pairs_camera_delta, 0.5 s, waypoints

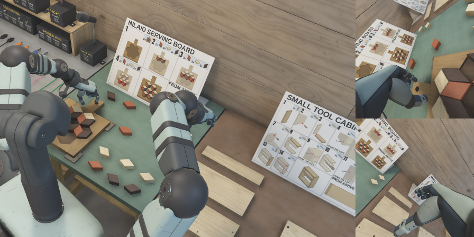R 52 30 1087, -10 68 73, 67 -49 55, 81, tips 13 -10 103, 18 89 104, 3 90 105, -11 90 102. L -351 -67 1486, -10 68 73, -95 16 -28, 23, tips 12 -14 104, 13 -64 105, 6 -36 62, -9 -34 56. Base. Camera 1145, 10 -67 -73

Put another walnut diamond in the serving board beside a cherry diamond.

R: position x=+0 y=+0 z=-1 rotation rx=+0.1 ry=+0.0 rz=+0.0 | L: position x=+77 y=-62 z=+72 rotation rx=-0.5 ry=+6.3 rz=+7.2 grip=-1 thumb thumb_x=+0 thumb_y=-1 thumb_z=+0 index index_x=+0 index_y=+0 index_z=+0 middle middle_x=+0 middle_y=+0 middle_z=+0 ring ring_x=+0 ring_y=+0 ring_z=-1 | base forward=+0 left=+0 turn_left=+0.0
